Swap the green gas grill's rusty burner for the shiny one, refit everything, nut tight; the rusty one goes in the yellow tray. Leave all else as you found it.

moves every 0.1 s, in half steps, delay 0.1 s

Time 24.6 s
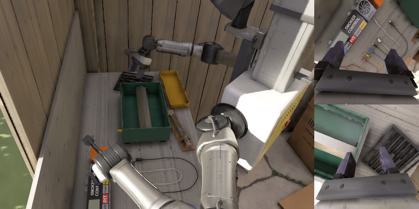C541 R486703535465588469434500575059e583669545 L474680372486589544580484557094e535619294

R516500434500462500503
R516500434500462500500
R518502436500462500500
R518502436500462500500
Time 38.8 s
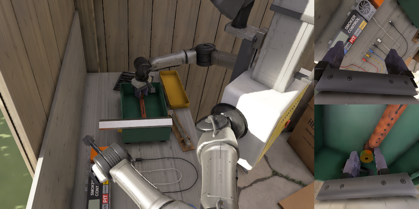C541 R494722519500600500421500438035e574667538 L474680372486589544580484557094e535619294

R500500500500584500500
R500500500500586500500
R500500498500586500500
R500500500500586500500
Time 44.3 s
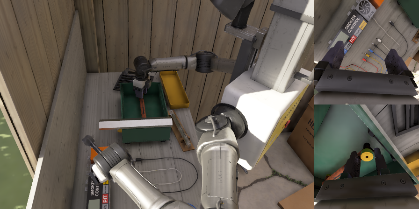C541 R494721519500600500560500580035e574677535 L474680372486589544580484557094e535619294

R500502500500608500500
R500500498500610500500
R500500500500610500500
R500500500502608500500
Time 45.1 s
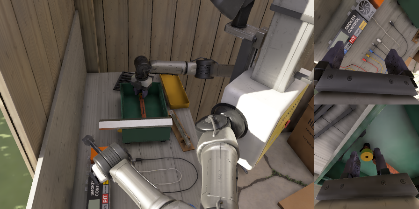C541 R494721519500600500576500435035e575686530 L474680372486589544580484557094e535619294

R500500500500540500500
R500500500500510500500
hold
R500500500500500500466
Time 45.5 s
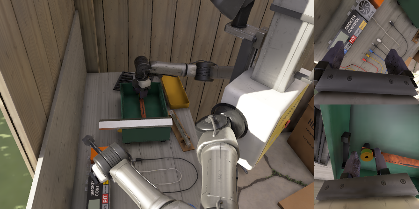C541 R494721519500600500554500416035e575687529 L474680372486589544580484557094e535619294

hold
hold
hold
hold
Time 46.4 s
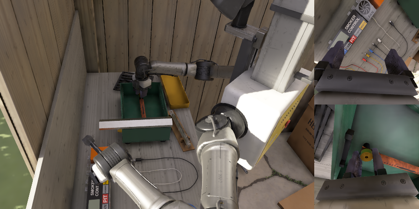C541 R494721519500600500579500439027e575684531 L474680372486589544580484557094e535619294

R500500500500392500500
R500500500500390500500
R500500500500388500500
R500500500500390500500
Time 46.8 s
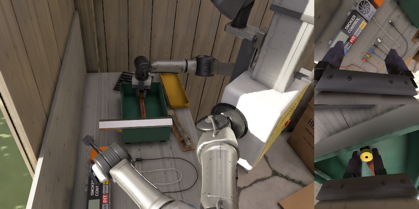C541 R494721519500600500599500517027e575679534 L474680372486589544580484557094e535619294

R500500500500390500500
R500500500500390500500
R500500500500390500500
R500500500500390500500
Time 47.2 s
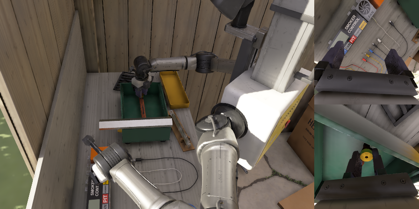C541 R494721519500600500554500584027e574675536 L474680372486589544580484557094e535619294

R500500500500390500500
R500500500500390500500e500492504
R500500500500390500500
R500500500500390500500
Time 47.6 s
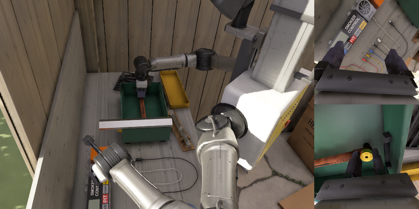C541 R494721519500600500475500597027e574672537 L474680372486589544580484557094e535620294

R500500500500390500500
R500500500500390500500
R500500500500390500500
R500500500500390500500
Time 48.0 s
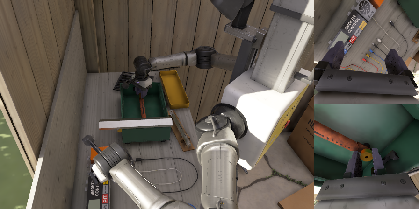C541 R494721519500600500412500547027e574669538 L474680372486589544580484557094e535620294

R500500500500390500500
R500500500500390500500
R500500500500390500500
R500500500500390500500
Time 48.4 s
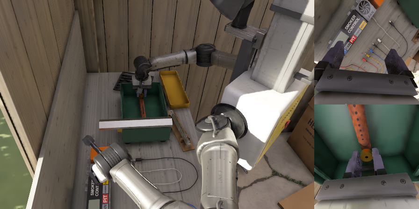C541 R494721519500600500406500467027e574666538 L474680372486589544580484557094e535620294

R500500500500390500500
R500500500500390500500
R500500500500390500500
R500500500500390500500
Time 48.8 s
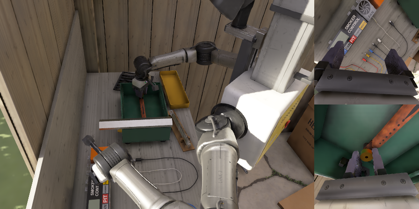C541 R494721519500600500460500408027e573664539 L474680372486589544580484557094e535620294

R500500500500414500500
R500500500500458500500
hold
hold
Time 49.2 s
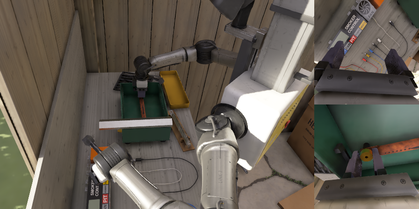C541 R494721519500600500509500400027e573663539 L474680372486589544580484557094e535620294

R500500500500500500510
R500500500500500500507
hold
hold
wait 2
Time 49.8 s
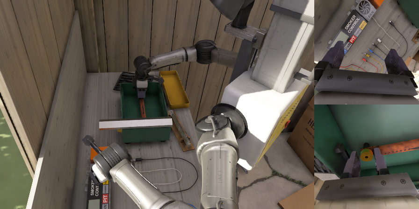C541 R494721519500600500509500400034e573663539 L474680372486589544580484557094e535620294

R500500500500508500500
R500500500500546500500
R500500500500586500500
R500500500500606500500
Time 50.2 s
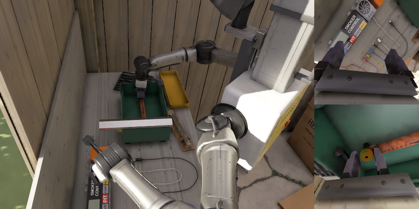C541 R494721519500600500476500403034e573663539 L474680372486589544580484557094e535620294

R500500500500610500500e500518496
R500500500500610500500
R500502500500608500500
R500500500500610500500
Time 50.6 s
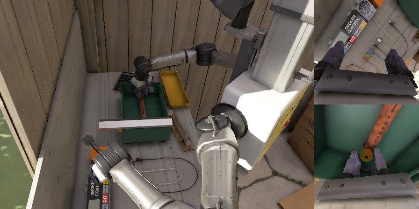C541 R494721519500600500412500452034e574666538 L474680372486589544580484557094e535619294

R500500500500610500500
R500500500500610500500
R500500500500610500500
R500500500500610500500
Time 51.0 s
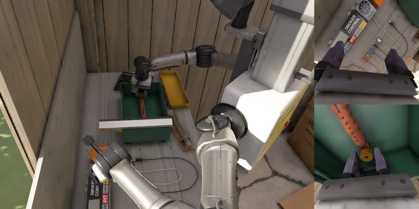C541 R494721519500600500405500532034e574669538 L474680372486589544580484557094e535619294

R500500500500610500500
R500500500500610500500
R500500498500610500500
R500500500500608500500
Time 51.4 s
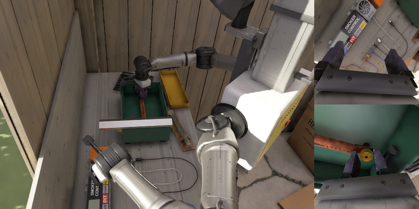C541 R494721519500600500460500592034e574671537 L474680372486589544580484557094e535619294

R500500500500608500500
R500500500500610500500
R500500500502610500500e502522492
R500500500502610500500
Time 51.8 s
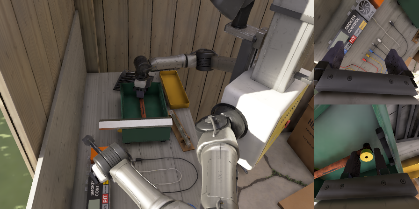C541 R494721519500600500540500592034e574675536 L474680372486589544580484557094e535619294

R500502498500610500500
R500500500500610500500
R500500500500610500500
R500500500500610500500
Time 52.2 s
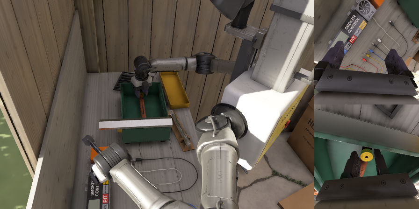C541 R494721519500600500594500533034e575679534 L474680372486589544580484557094e535619294

R500500500500610500500
R500502500500610500500
R500500500500608500500
R500500500500610500500
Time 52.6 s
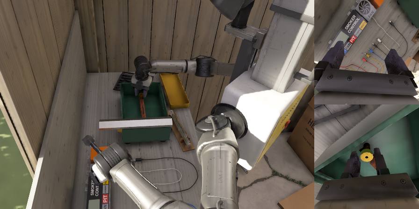C541 R494721519500600500588500453034e575683532 L474680372486589544580484557094e535619294

R498500500500602500500
R500502500500564500500
hold
hold
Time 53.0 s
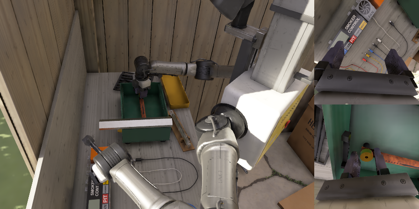C541 R494721519500600500556500417034e575685530 L474680372486589544580484557094e535619294

R500500500500500500466
hold
hold
hold
hold
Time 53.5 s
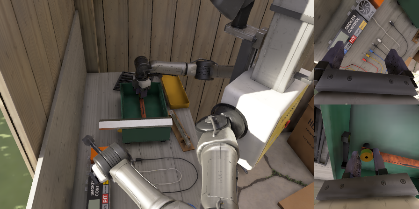C541 R494721519500600500555500417027e575685530 L474680372486589544580484557094e535619294

hold
R500500500500492500500
R500500500500454500500e498496502
R500500500500414500500
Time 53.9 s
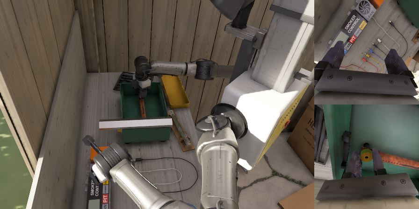C541 R494721519500600500567500426027e575685530 L474680372486589544580484557094e535619294

R500500500500394500500
R500500500500390500500
R500500500502390500500
R500500500502390500500
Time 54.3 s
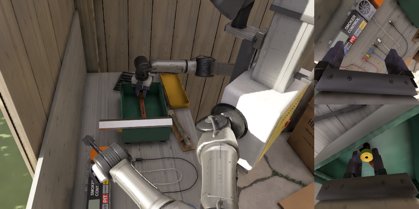C541 R494721519500600500600500497027e575680533 L474680372486589544580484557094e535619294

R500500500500390500500
R500500500500390500500
R500500500500390500500
R500500500500390500500
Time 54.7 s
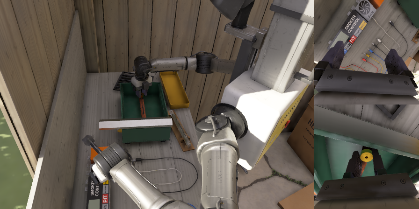C541 R494721519500600500570500571027e575676535 L474680372486589544580484557094e535619294

R498500500500388500500
R498500500500390500500
R498500500500390500500
R498500500500390500500
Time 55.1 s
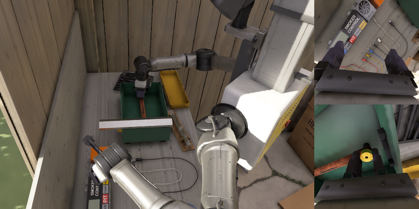C541 R495721519500600500495500600027e574672537 L474680372486589544580484557094e535619294

R498500500500390500500
R498500500500390500500e502494502
R498500500500390500500
R498500500500390500500
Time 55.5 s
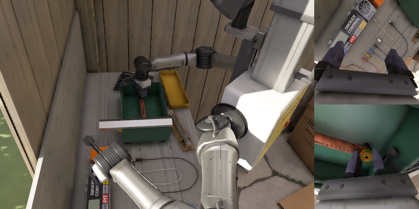C541 R494721519500600500423500564027e574670537 L474680372486589544580484557094e535619294

R498500500500390500500
R498500500500388500500
R500500500500388500500
R500500500500390500500
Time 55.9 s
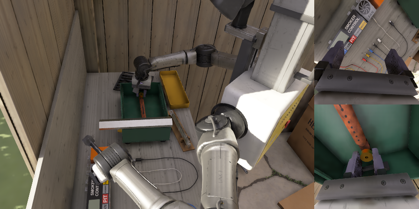C541 R494721519500600500401500485027e574667538 L474680372486589544580484557094e535619294

R500500500500390500500
R500500500500390500500
R500500500500390500500
R500500500500390500500
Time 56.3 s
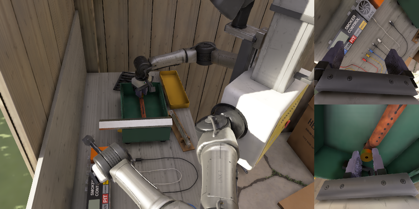C541 R494721519500600500443500418027e573664539 L474680372486589544580484557094e535619294

R500500500500390500500
R500500500500398500500
R500500500500436500500
R500500500500476500500
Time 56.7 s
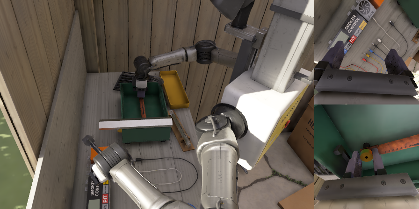C541 R494721519500600500508500400027e573663539 L474680372486589544580484557094e535619294

hold
hold
R500500500500500500510
R500500500500500500507
hold
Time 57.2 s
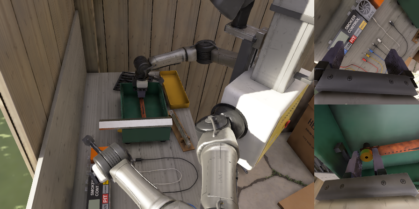C541 R494721519500600500510500401028e573663539 L474680372486589544580484557094e535619294

hold
R500500500500508500500
R500500500500546500500
R500500500500588500500
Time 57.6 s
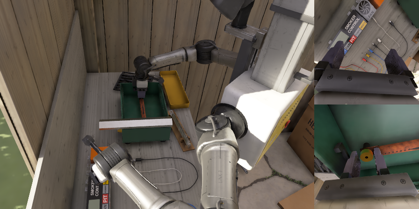C541 R494721519499600500504500400034e573663539 L474680372486589544580484557094e535619294

R500500500500606500500
R500500500500610500500
R500500500500610500500e500518496
R500500500500610500500
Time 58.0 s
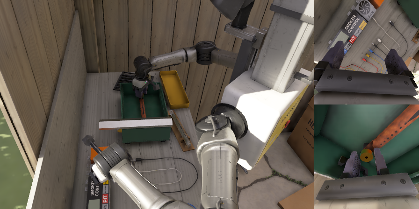C541 R494721519500600500432500427034e573665538 L474680372486589544580484557094e535619294

R500500500500610500500
R500500500500610500500
R500500500500610500500
R500500500500612500500
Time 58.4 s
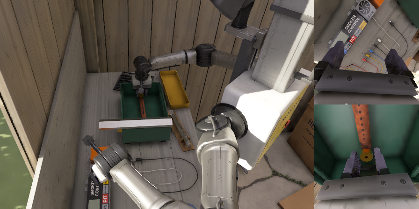C541 R494721519500600500400500501034e574668538 L474680372486589544580484557094e535619294

R500500500500610500500
R500500500500610500500
R500500500500610500500
R500500500500610500500
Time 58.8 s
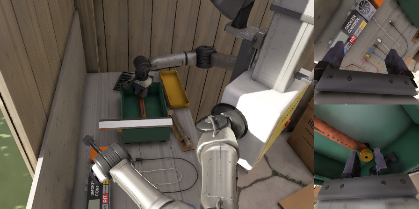C541 R494721519500600500433500574034e574670537 L474680372486589544580484557094e535619294

R500500500500610500500
R500500500500610500500
R500500498500610500500
R500502498502610500500
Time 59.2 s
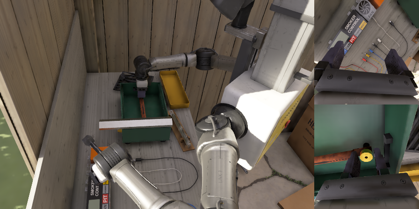C541 R494721519500600499509500600034e574673536 L474680372486589544580484557094e535619294

R500500500502610500500e502522492
R500500500500610500500
R500502500500610500500
R500500500500610500500
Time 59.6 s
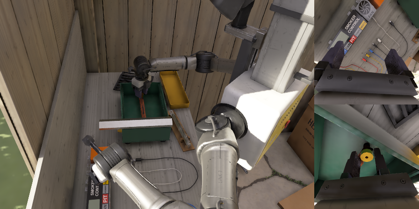C541 R494721519500600500580500560034e574677535 L474680372486589544580484557094e535619294

R500500500500610500500
R500500500500610500500
R500502500500610500500
R500500500500610500500
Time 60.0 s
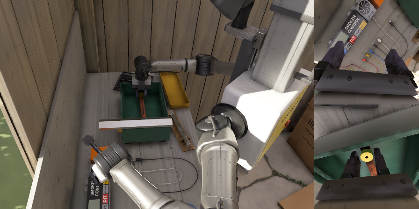C541 R494721519500600500598500482034e575681533 L474680372486589544580484557094e535619294

R500500500500610500500
R500500500500602500500
R500500500500564500500
R500500500500524500500
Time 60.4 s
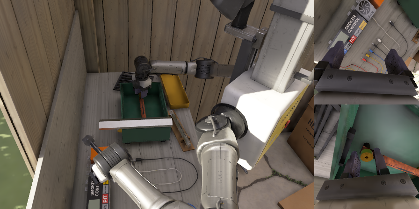C541 R494721519500600500559500419034e575685531 L474680372486589544580484557094e535619294

R500500500
R500500500500500500466
hold
hold
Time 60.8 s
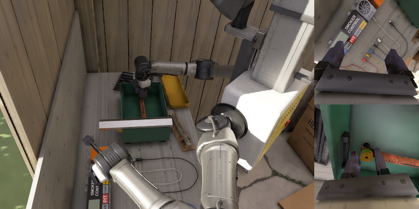C541 R494721519500600500555500416033e575685531 L474680372486589544580484557094e535619294

hold
hold
hold
R500500500500492500500
R500500500500454500500
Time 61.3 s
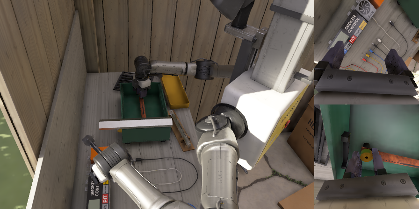C541 R494721519500600500555500417027e575685531 L474680372486589544580484557094e535619294

R500500500500412500500
R500500500500394500500
R500500500500390500500
R500500500502390500500e500484508
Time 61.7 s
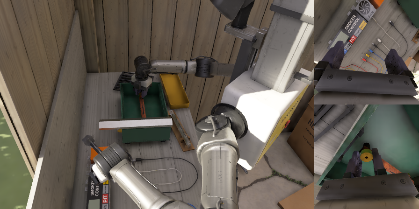C541 R494721519500600499594500466027e575680533 L474680372486589544580484557094e535619294

R500500500502390500500
R500500500500390500500
R500500500500390500500
R500500500500390500500
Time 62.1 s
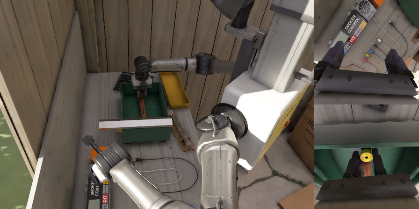C541 R494721519500600500589500546027e575677535 L474680372486589544580484557094e535619294

R498500500500390500500
R498500500500390500500
R498500500500390500500
R498500500500390500500
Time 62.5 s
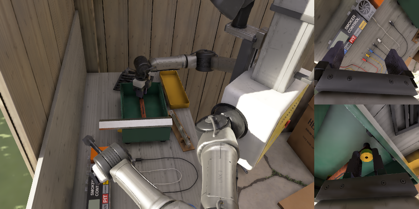C541 R495721519500600500526500597027e574673536 L475680372486589544580484557094e535619294

R498500500500390500500
R498500500500388500500
R498500500500388500500
R498500500500390500500
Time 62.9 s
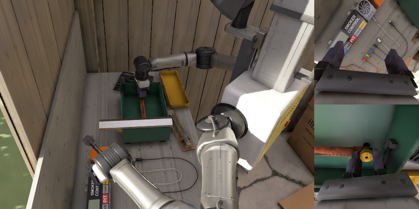C541 R494721519500600500446500584027e574669537 L474680372486589544580484557094e535619294

R498500500500390500500
R498500500500390500500e502494502
R500500500500390500500
R500500500500390500500
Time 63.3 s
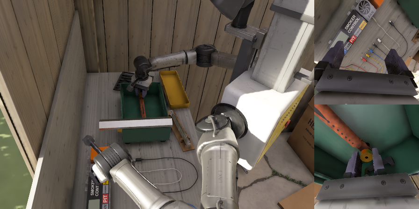C541 R494721519500600500402500517027e574667538 L474680372486589544580484557094e535619294

R500500500500390500500
R500500500500390500500
R500500500500390498500
R500500500500390498500
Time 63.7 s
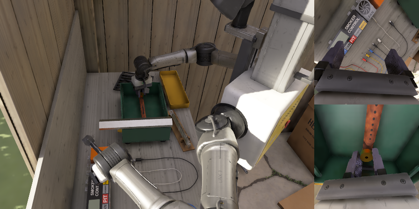C541 R494721519500600500421500439027e573665538 L474680372486589544580484557094e535619294

R500500500500390500500
R500500500500390500500
R500500500500398500500
R500500500500436500500
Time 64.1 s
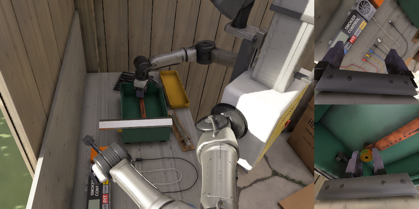C541 R494721519500600500490500400027e573663539 L474680372486589544580484557094e535619294

R500500500500476500500
hold
hold
R500500500500500500510
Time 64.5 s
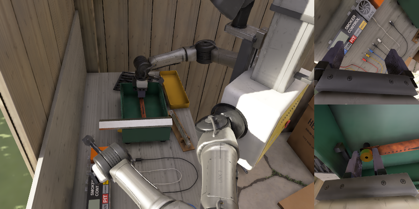C541 R494721519500600500510500400027e573662539 L474680372486589544580484557094e535619294

R500500500500500500507
hold
hold
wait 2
R500500500500508500500
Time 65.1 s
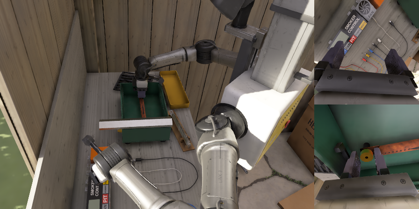C541 R494721519500600500509500400034e573662539 L474680372486589544580484557094e535619294

R500500500500546500500
R500500500500586500500
R500500500500606500500
R500500500500610500500
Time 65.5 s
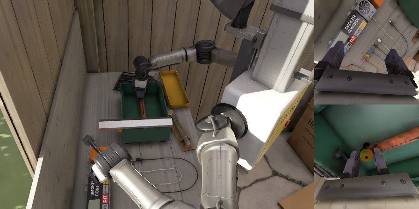C541 R494721519500600500467500406034e573663539 L474680372486589544580484557094e535619294

R500500500500610500500e502516498
R500500500500610500500
R500502500500610500500
R500500500500610500500
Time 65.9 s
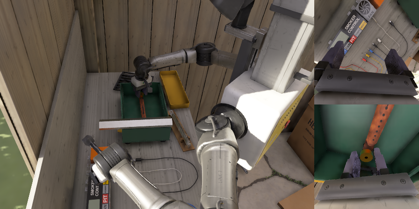C541 R494721519500600500408500461034e573666538 L474680372486589544580484557094e535620294

R500500500500610500500
R500500500500612500500
R500500500500610500500
R500500500500610500500
